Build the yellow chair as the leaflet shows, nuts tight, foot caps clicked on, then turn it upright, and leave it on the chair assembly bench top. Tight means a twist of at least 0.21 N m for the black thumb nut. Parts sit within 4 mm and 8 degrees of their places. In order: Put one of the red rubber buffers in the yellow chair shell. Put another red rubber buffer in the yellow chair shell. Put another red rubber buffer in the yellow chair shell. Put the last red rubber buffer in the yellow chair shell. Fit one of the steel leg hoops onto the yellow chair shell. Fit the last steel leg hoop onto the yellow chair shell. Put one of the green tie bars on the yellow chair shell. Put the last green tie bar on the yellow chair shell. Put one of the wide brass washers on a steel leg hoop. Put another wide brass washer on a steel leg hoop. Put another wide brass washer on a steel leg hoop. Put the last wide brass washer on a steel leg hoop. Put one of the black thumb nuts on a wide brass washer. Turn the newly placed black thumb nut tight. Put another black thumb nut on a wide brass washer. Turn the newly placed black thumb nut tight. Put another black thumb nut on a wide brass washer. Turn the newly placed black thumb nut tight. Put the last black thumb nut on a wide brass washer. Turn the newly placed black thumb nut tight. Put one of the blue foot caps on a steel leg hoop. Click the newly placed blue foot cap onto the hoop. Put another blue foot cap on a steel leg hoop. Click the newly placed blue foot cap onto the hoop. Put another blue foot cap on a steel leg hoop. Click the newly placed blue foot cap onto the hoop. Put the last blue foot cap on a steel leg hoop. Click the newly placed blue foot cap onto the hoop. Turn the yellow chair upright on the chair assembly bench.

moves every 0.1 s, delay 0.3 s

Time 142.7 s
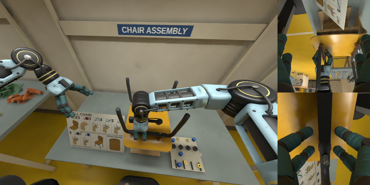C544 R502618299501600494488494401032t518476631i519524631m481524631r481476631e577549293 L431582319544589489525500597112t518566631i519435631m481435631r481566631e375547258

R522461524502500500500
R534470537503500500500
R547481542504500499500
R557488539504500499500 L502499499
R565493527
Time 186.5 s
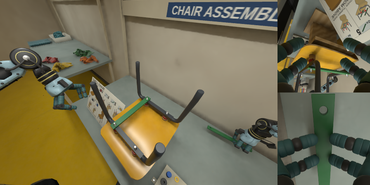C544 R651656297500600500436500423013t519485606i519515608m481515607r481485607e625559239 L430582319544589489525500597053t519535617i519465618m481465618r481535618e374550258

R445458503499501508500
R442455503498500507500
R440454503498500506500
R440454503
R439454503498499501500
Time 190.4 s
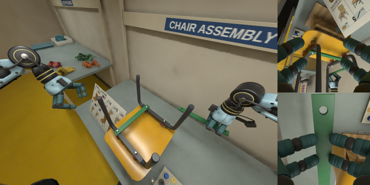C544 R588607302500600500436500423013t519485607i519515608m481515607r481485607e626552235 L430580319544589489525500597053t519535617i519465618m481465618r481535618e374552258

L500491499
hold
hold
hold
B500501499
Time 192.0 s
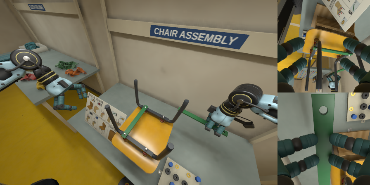C543 R588609302500600500436500423013t519485607i519515608m481515607r481485607e626551236 L430582319544589489525500597053t519535617i519465618m481465618r481535618e374551258

B487559427
B488553435
B489545444
B491536455
B493526467
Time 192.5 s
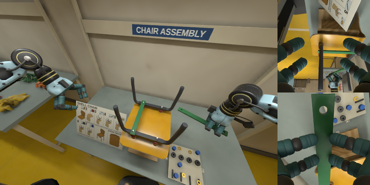C543 R588609303500600500436500423013t519485607i519515608m481515607r481485607e626551236 L431582320544589489525500597053t519535617i519465618m481465618r481535618e375551259

B496515481
hold
hold
hold
hold
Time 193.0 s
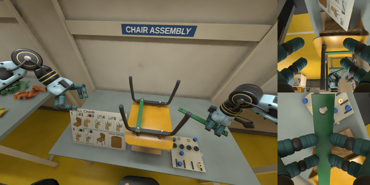C543 R589609302500600500436500423013t519485607i519515608m481515607r481485607e627551236 L431583319544589488525500597053t519535617i519465618m481465618r481535618e375551259

hold
R500491501500492500500t500510494m500482481
R503484506500482500500
R507474513500467500500
R505469518501456500500
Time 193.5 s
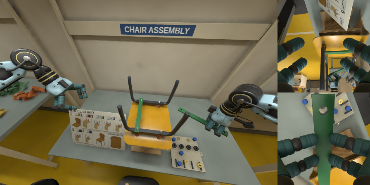C544 R588609302500600500436500423013t519485607i519515608m481515607r481485607e626551235 L430582319544589489525500597053t519535617i519465618m481465618r481535618e374551258

R491476524501448500500
R474489528501447500500
R454502528500454500500
R440509525500465500500e481495553
R431509518501478500500e477492552
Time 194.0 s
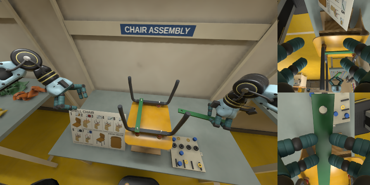C544 R589601307500600500474500403013t519485607i519514608m481515607r481485607e625550240 L430582319544589489525500597053t519535617i519465618m481465618r481535618e374551258

R426506511e473492551
R424502506
R424499504
R423499504500496501500
R426500506500490501500
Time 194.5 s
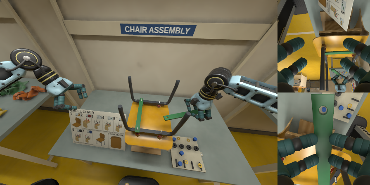C544 R568602317501600499520499402013t519485607i519514608m481515607r481485607e618547259 L430582319544589488525500597053t519535617i519465618m481465618r481535618e374551258

R437500509500474501500
R451500513500458501500
R467500517500446502500
R478502520500441502500
R486506526501440502500t500511492i500485489m500483482r500517484e477504515
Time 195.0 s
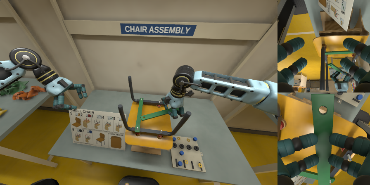C544 R539602320501600499531499405013t519485607i519514608m481514607r481485607e603545279 L430582319544589489525500597053t519535617i519465618m481465618r481535618e374551258

R491511531501443502500
R494512531501451502500
R496511526501462502500
R499507517501477501500
hold
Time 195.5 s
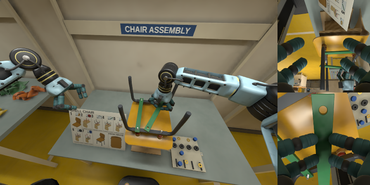C544 R529603328500600499585499447013t519485607i519514608m481515607r481485607e592547287 L430582319544589489525500597053t519535617i519465618m481465618r481535618e374551258

R501501502501496500500
hold
R501499499
hold
R505501497
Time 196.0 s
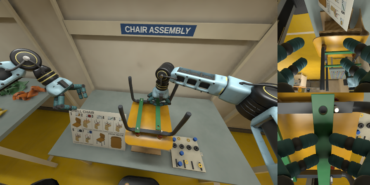C544 R528607337499600499599501486013t519485607i519514608m481515607r481485607e588549289 L430582319544589489525500597053t519535617i519465618m481465618r481535618e374551257

R512505494501500501500
R516508492
R515509493
R511508495
R505508497
R502507498
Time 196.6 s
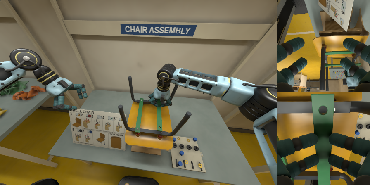C544 R530609336499600500599501486013t519485607i519514608m481515607r481485607e591549287 L431582319544589488525500597053t519535617i519465618m481465618r481535618e374551257

R501507499
R501507499t500511491i500485490
R501507498
R501505498
R501503498
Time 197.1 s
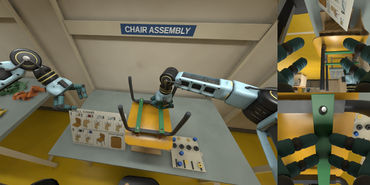C544 R532612335499600501599501486013t519485607i519514608m481515607r481485607e593551286 L430582319544589489525500597053t519535617i519465618m481465618r481535618e374551257

R501501499
hold
hold
hold
hold
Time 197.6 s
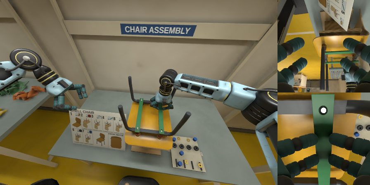C544 R532614335499600500599501486013t519485607i519514608m481515607r481485607e593552286 L430582319544589489525500597053t519535617i519465618m481465618r481535618e374551257

R502499498
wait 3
R502503499
R501507499
R501510499
R501509498
R501506498
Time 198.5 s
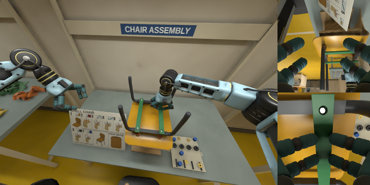C544 R533615335499600501599501486013t519485607i519514608m481515607r481485607e593552286 L430582319544589489525500597053t519535617i519465618m481465618r481535618e374551258

hold
hold
hold
Rt500506496i500492496m500490492r500510493
Rt500499500i500500499m500499500r500499500
Rt500498500i500502500m500502500r500498500
